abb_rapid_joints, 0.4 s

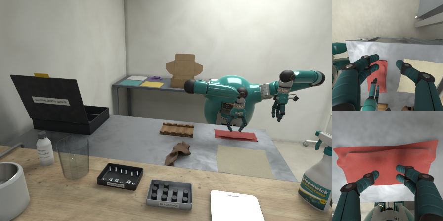R joints 127 45 -79 107 -76 87 -1, 427 -3 49, -1 0 -100, 1 -100 0, 37, tips 0 -28 146, 12 26 147, -12 26 147. L joints 147 76 -95 102 -61 94 56, 480 204 174, 0 0 -100, 100 1 0, 37, tips 0 27 145, 12 -26 146, -12 -26 147. Torso joints 370. Base. Camera 1698 -242 621, -92 -15 -36, -17 98 3
T_ROB_R: MoveAbsJ [126.8,45.4,-79.0,107.5,-76.1,86.7,-1.3], vmax, fine, tool0;
T_ROB_R: g_MoveTo 36.9;
T_ROB_R: Set_thumb [0.0,-27.7,145.6];
T_ROB_R: Set_index [11.5,26.2,146.8];
T_ROB_R: Set_middle [-11.5,26.4,146.6];
T_ROB_L: MoveAbsJ [146.6,75.8,-95.1,102.5,-61.2,93.9,56.3], vmax, fine, tool0;
T_ROB_L: g_MoveTo 36.7;
T_ROB_L: Set_thumb [0.0,27.3,145.4];
T_ROB_L: Set_index [11.5,-26.4,146.4];
T_ROB_L: Set_middle [-11.5,-26.5,146.6];
Set_torso [369.9];
Set_base [0.0,0.0,0.0];

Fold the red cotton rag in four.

T_ROB_R: MoveAbsJ [124.3,44.5,-80.5,107.9,-79.1,84.6,-0.7], vmax, fine, tool0;
T_ROB_R: g_MoveTo 37.4;
T_ROB_R: Set_thumb [0.0,-27.1,145.2];
T_ROB_R: Set_index [11.5,26.0,146.3];
T_ROB_R: Set_middle [-11.5,26.9,147.0];
T_ROB_L: Set_thumb [0.0,27.4,145.4];
T_ROB_L: Set_index [11.5,-26.7,146.2];
T_ROB_L: Set_middle [-11.5,-26.9,146.3];
Set_base [0.0,-0.2,0.0];
